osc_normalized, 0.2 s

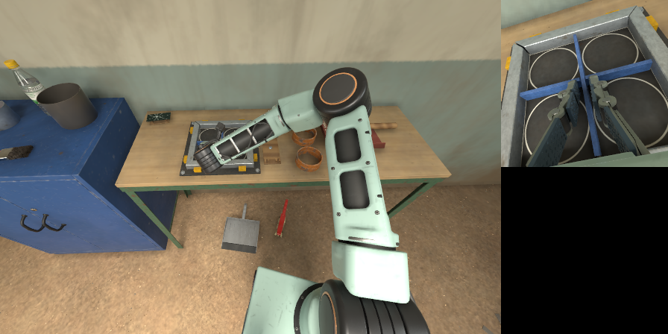R 525 421 855, 76 23 -61, 29 -96 0, 18. Base. Camera -8 154 1455, 59 16 -79, 26 -97 0

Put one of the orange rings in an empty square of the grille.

[0.000, 0.000, 0.080, 0.000, 0.000, 0.000, 0.75, 0.000, 0.000, 0.000]
